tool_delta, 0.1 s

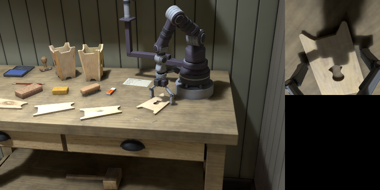R 55 642 1242, 0 100 0, 77 0 -64, 92. Camera 648, -2 44 90, 100 4 0

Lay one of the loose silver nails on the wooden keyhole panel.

R499501489500497500500
